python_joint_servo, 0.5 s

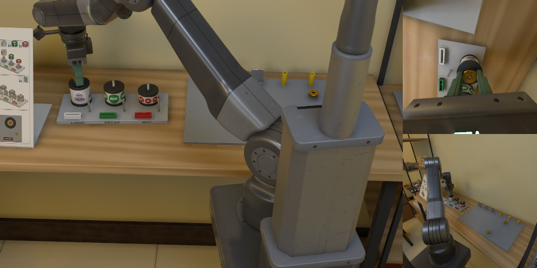R joints -45 59 50 0 70 -53, 579 431 91, 0 1 -100, 99 14 0, 28. Torso joints 442. Base. Camera -807 298 975, 77 -12 -62, -14 -99 1
arm.servo_j([-0.786, 1.038, 0.874, 0.007, 1.217, -0.928])
arm.gripper.move(0.028)
torso.move(0.442)
base.move(0.000, 0.000, 0.000)

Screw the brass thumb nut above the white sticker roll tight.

arm.servo_j([-0.785, 1.042, 0.868, 0.006, 1.228, 0.280])
arm.gripper.move(0.000)
